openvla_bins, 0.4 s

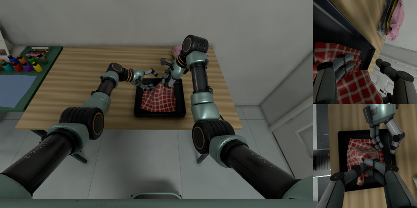R 44 -100 718, -40 45 80, 5 -86 51, 0, tips 0 -5 142, 12 7 145, -12 6 144. L -13 -129 830, 77 6 63, 45 -75 -48, 51, tips 0 34 145, 12 -34 147, -12 -33 147. Base. Head 0 54. Camera 1478, 0 -58 -81

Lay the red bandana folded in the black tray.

128 128 128 128 128 128 0 128 128 128 128 128 128 128 128 128 137 134 131 126 128 124 103 128 128 128 128 128 128 128 128 128 128 128 128 128 128
